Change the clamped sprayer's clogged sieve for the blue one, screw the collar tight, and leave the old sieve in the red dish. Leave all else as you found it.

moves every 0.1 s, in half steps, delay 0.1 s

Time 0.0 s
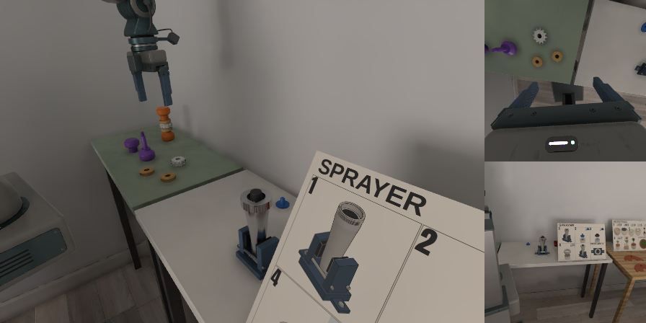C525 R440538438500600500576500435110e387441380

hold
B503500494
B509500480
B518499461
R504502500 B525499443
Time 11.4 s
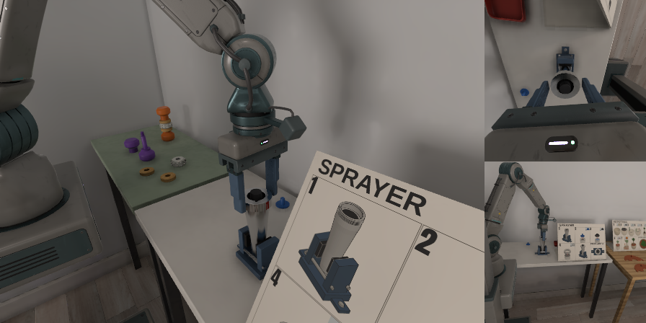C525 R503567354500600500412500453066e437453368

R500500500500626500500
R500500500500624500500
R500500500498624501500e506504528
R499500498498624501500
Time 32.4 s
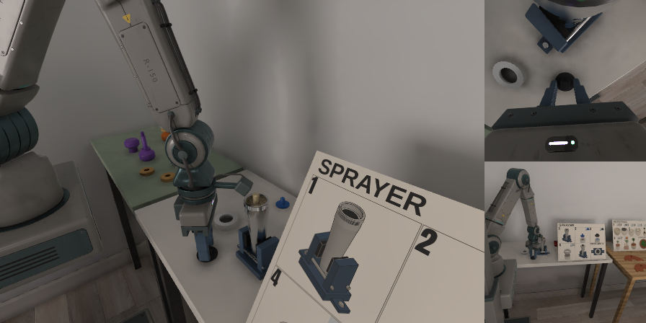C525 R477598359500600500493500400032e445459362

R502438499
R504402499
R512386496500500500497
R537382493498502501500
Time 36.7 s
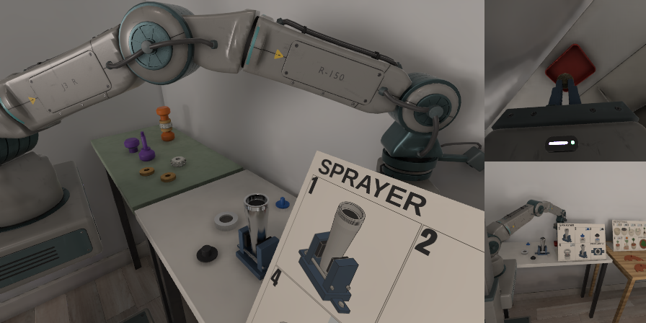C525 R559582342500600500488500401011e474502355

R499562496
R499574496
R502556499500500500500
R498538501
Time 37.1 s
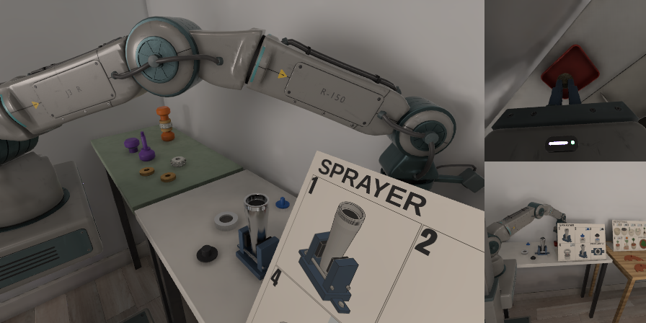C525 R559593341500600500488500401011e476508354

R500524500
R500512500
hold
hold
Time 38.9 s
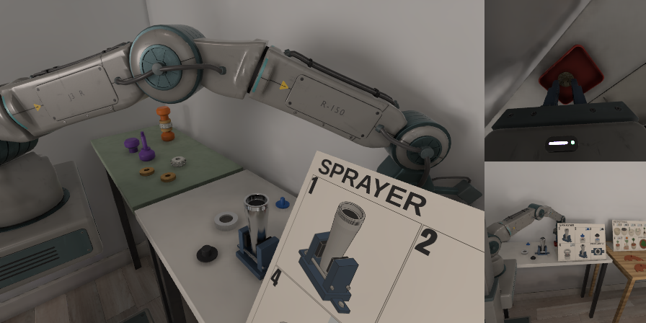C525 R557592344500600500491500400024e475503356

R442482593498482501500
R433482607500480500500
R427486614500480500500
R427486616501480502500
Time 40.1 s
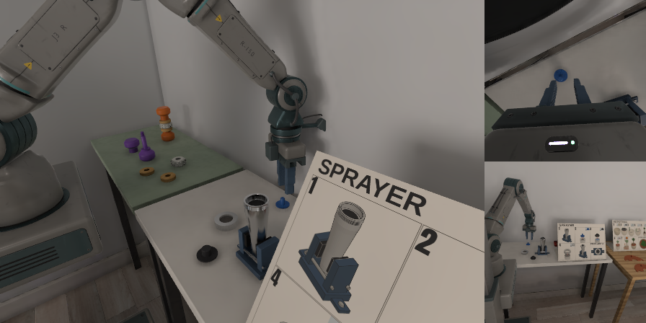C525 R521588401500600500527500404034e458472383

hold
hold
R500500500
R500514500500500500496
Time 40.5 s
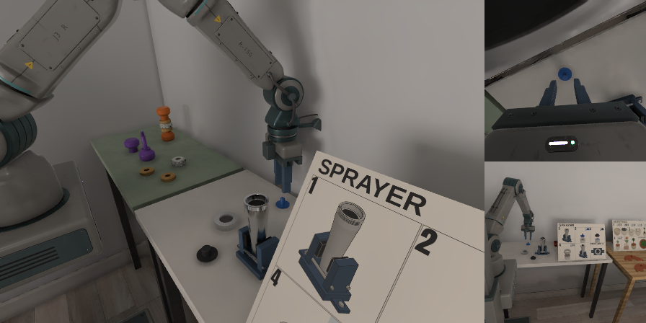C525 R521588401500600500527500404034e458472383

R500542500
R503556500
R501546502
R500524500
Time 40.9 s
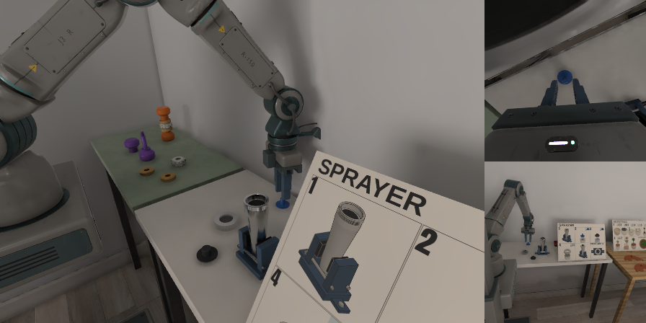C525 R521596401500600500527500404030e461477384

hold
hold
hold
R500500500500500500477
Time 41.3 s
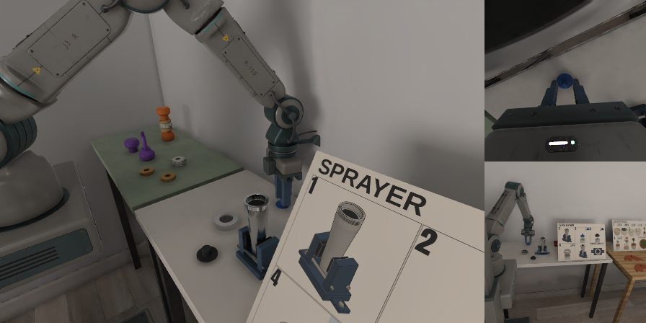C525 R521598401500600500527500404030e462477384

hold
hold
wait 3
R499476498500502500500
R497450492500506500500
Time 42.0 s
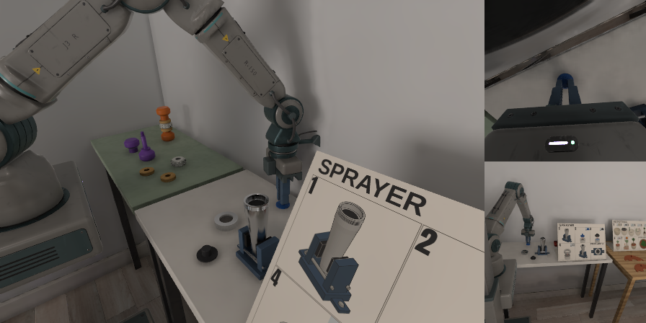C525 R521597401500600500527500404011e461477384

R490418473499512498500
R480406450498516501500
R473400430498518501500
R468404417500518500500
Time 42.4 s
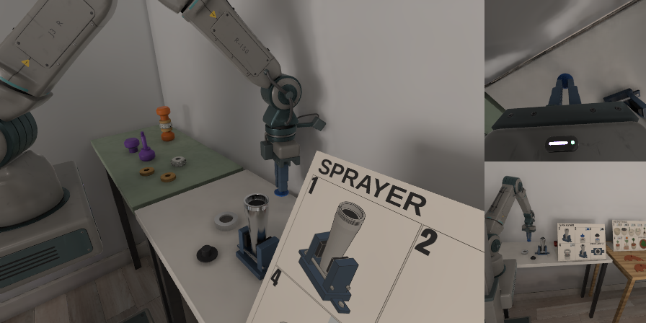C525 R517579392500600500517500401011e451465379

R465410409500518500500
R463418403501518502500
R462428399498520501500
R461436394498518501500
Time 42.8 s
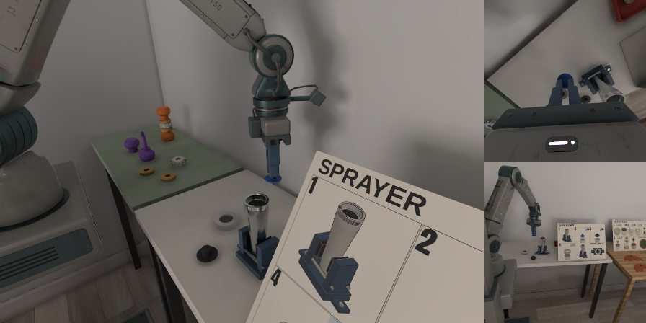C525 R510562373500600500504500400011e438453371

R462456401498516501500
R466480413500514500500
R475510439500512500500
R487526465500508500500
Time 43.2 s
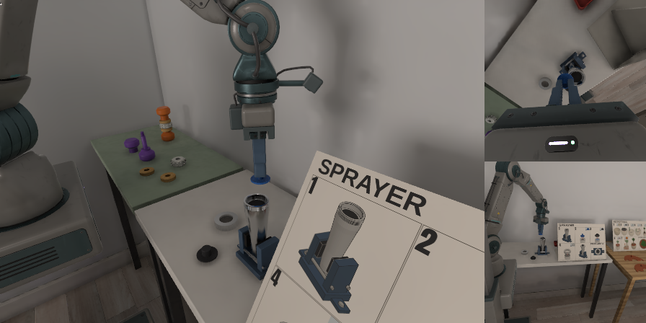C525 R503557356500600500494500400011e431449365

R495524486498504501500
R499512496
hold
hold
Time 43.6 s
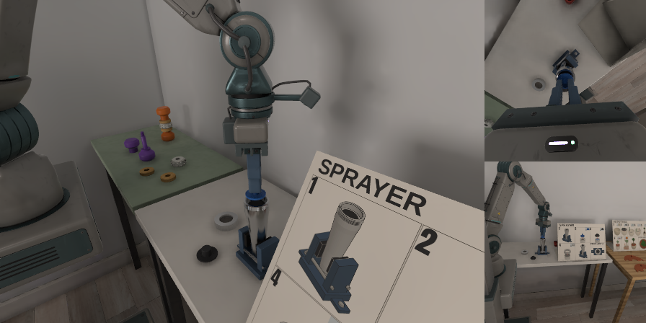C525 R503560354500600500492500400011e433450365

hold
R500504500
R500510500
R500512500
R500512500
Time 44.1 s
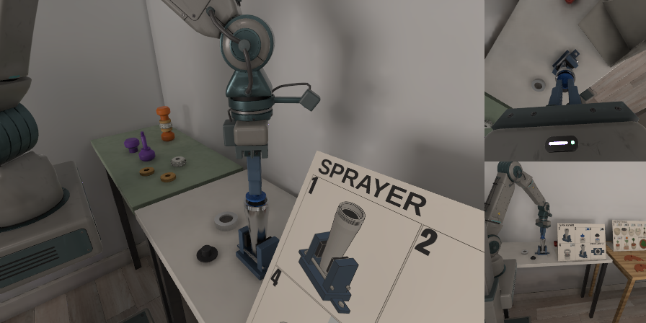C525 R503562354500600499492499400011e434451364

R499512498
R499512498
R500512500
R500512500
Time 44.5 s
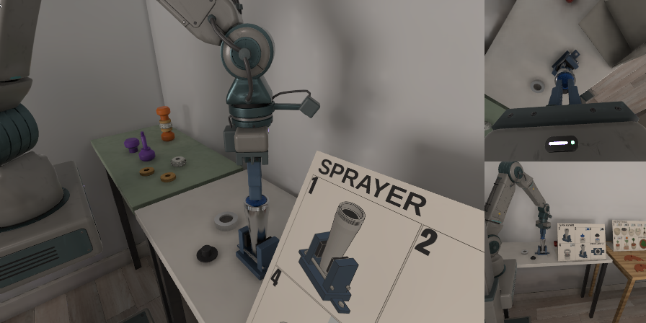C525 R503564354500600500492500400011e435451364

hold
hold
R500500500502502499513
hold
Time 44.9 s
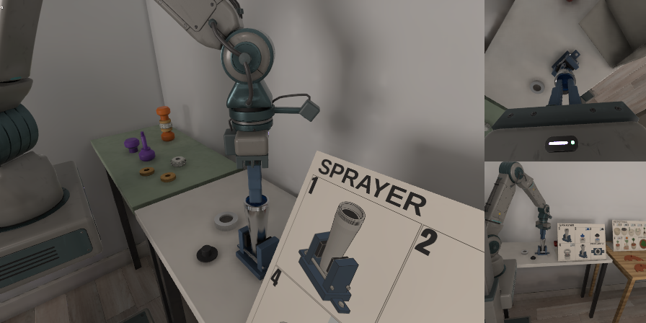C525 R503565354500600500492500400024e435452364

R500500500500500500500
hold
hold
hold
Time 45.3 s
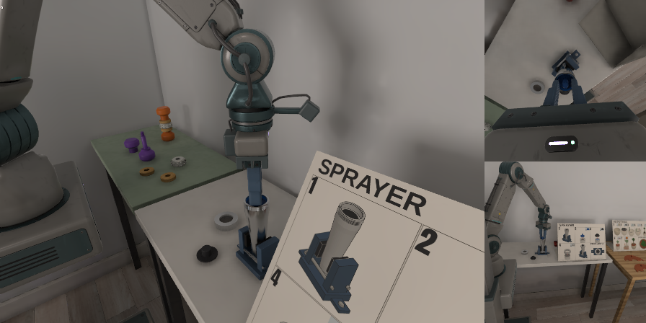C525 R503565354500600500492500400024e435452364

R496476501
R490458503
R466468508
R441502511500500500518
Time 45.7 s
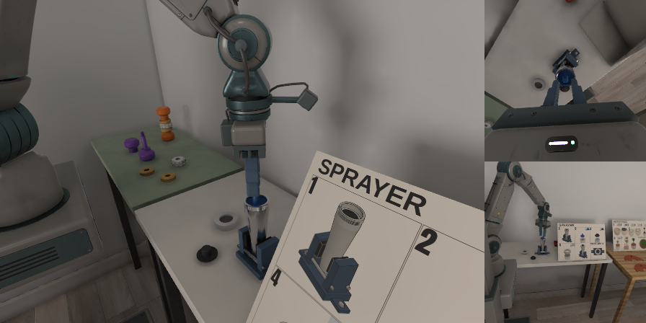C525 R500560355500600500492500400024e431449365

R418544516
R409574518500498500500
R413600517
R429606515e537520490
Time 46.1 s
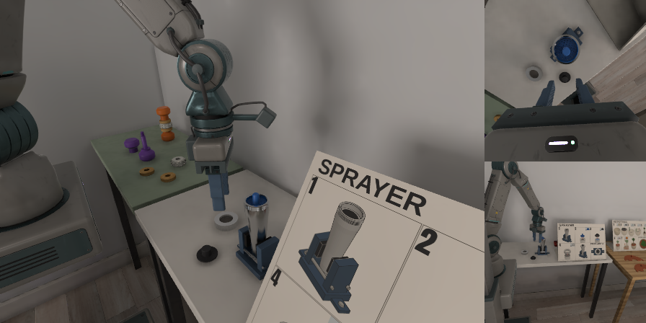C525 R481576358500600500492500400042e427447366

R454594509
R476572505
R492540503
hold
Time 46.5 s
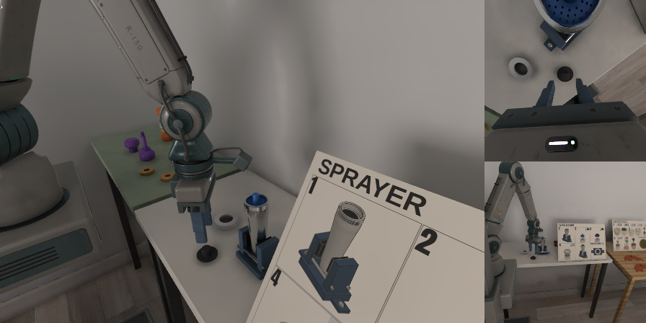C525 R477588359500600500492500400042e436452364

hold
hold
R502500499
hold
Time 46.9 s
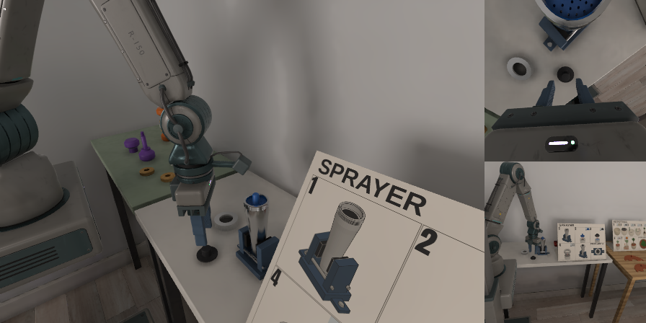C525 R477588359500600500492500400042e436452364

R499504498500498500496
R499528498
R499552498501500502500
R500554500
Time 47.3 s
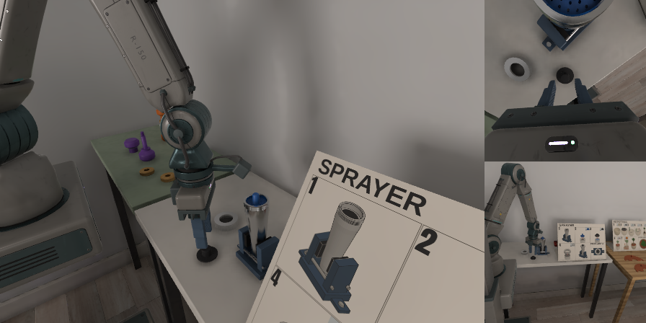C525 R477595359500600500493500400038e441455363

R500536500
R498516501
hold
hold
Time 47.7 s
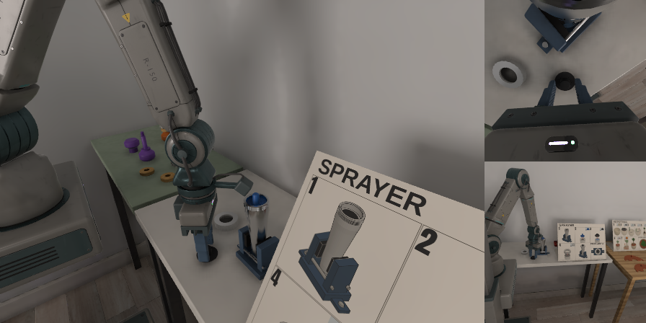C525 R477598359500600500493500400038e445458362

hold
R500500500500500500474
R500500500
hold
hold
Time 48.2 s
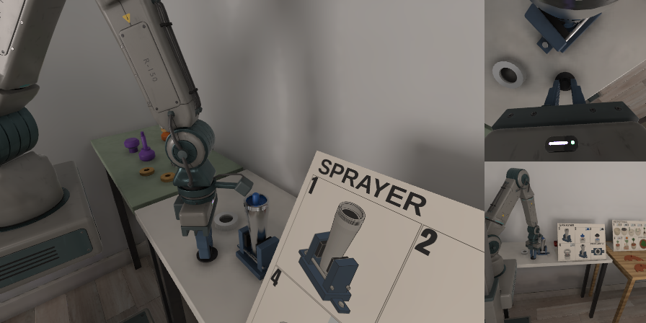C525 R477598359500600500493500400019e445458362

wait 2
R500474500500500500490
R502444499
R506406498
R513384498
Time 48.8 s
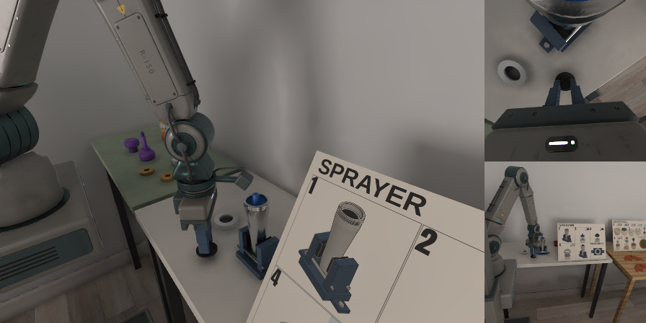C525 R477591359500600500493500400019e437452363

R526370495
R538370491500502500500
R559380489
R576396486
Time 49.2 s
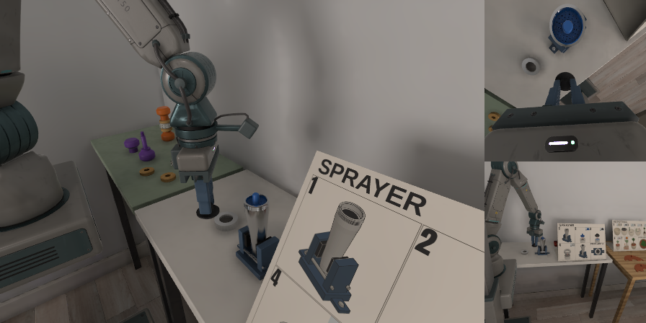C525 R482566358500600500492500400019e421444365

R590434483
R589474482
R569514486
R541534492
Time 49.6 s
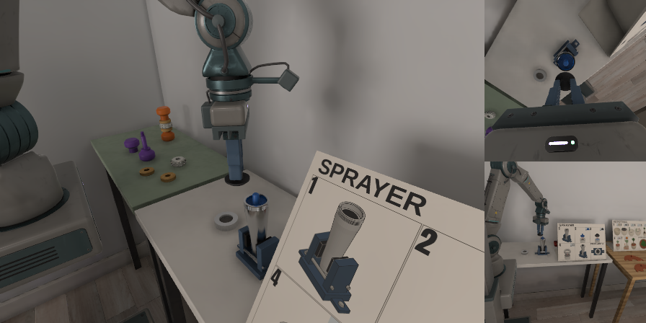C525 R500555354499600501492500400019e429448364

R518530497
hold
hold
hold
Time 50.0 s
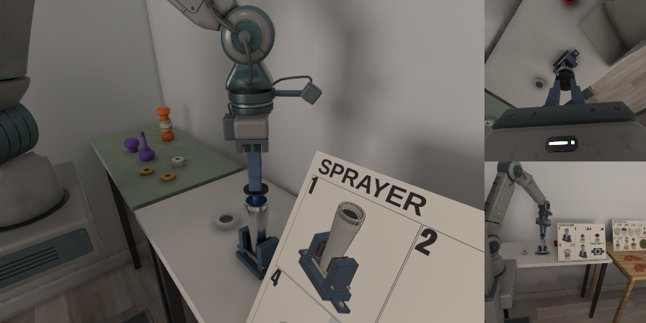C525 R503559354500600500492500400019e432450364

R500514500
R500528500
R500530500
R500522500
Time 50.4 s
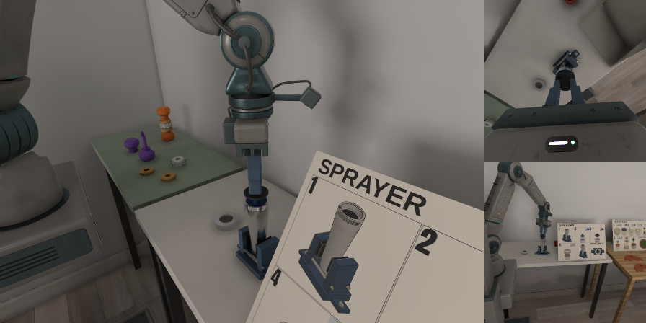C525 R503563354500600500492500400019e434451363

hold
hold
hold
R500502500500500500513
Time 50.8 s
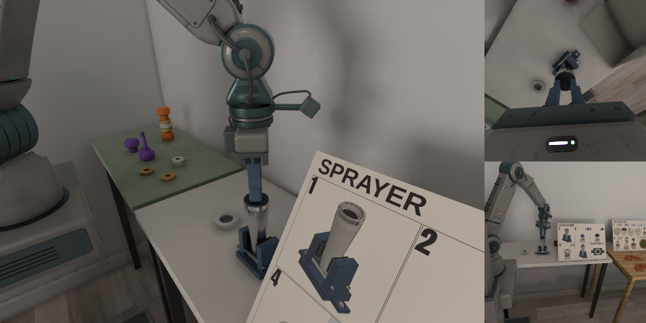C525 R503564354500600500492500400019e435451363

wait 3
R500500500
hold
hold
R498476504499498498500
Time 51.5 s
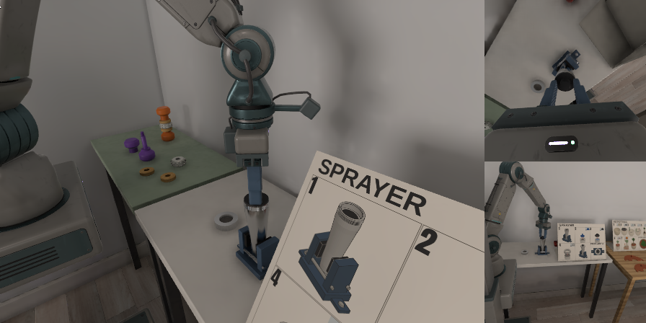C525 R503564354500600500492500400032e435451363

R496454511499496498500
R480450537500492500500
R463470565501488502540
R450506590498484501540
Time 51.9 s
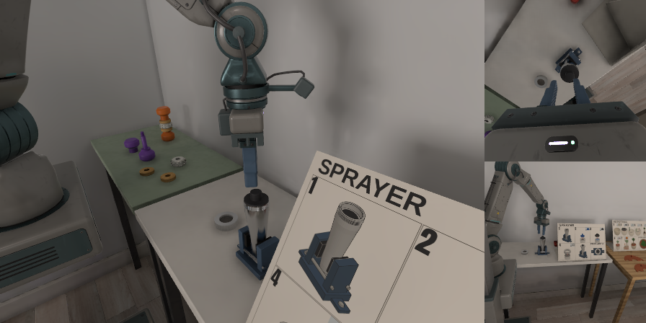C525 R499556361500600500497500400041e428447366

R442538600500484500539
R447570597500482500500
R454592582500482500500
R465610561500482500500
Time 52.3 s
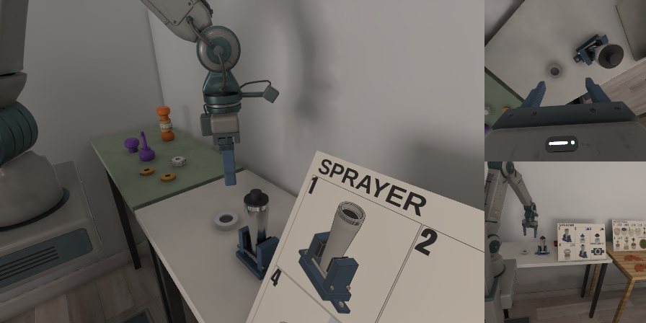C525 R489568379501600499509499400080e428447372

R477614542501484502500
R487596522501486502500
R494570509502490499500
R497538502
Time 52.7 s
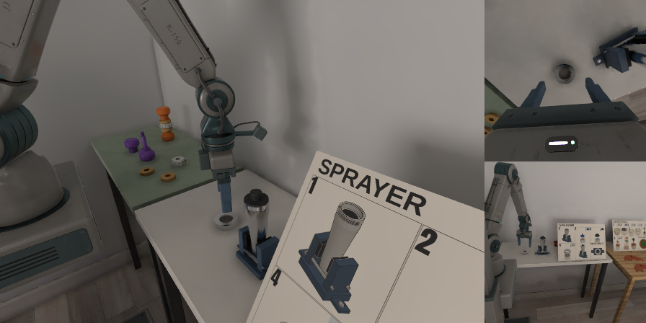C525 R485589385500600500520500402080e440455376

hold
R502500499500500500500
hold
hold
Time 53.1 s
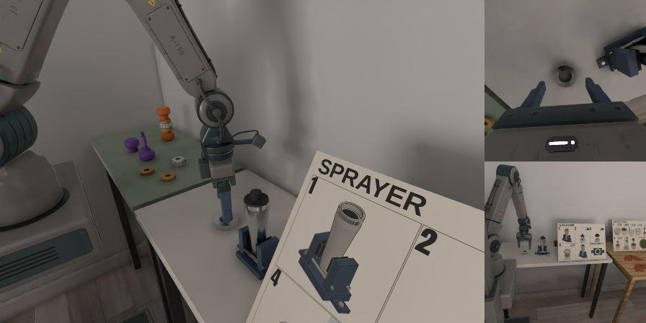C525 R485590385500600500520500402080e442456376

R500522500500500500496
R500544500
R500550500
R500538500
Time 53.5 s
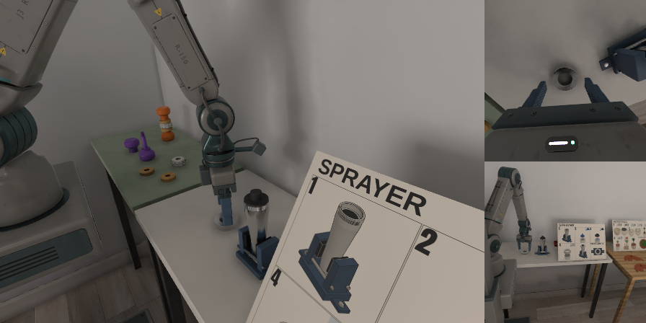C525 R485597385500600500520500402076e446460377

R500526500
R500518500
R500508500
hold
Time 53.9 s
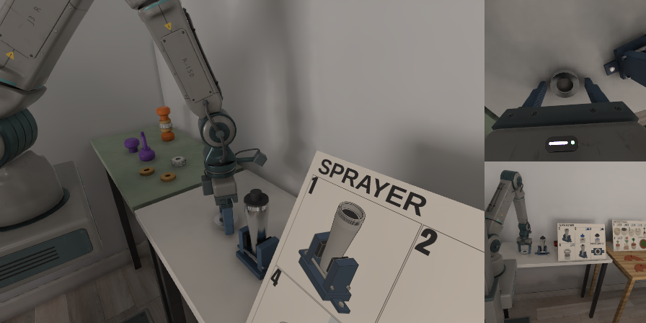C525 R485600385500600500520500402076e449462378

hold
hold
R500500500500500500464
hold
hold
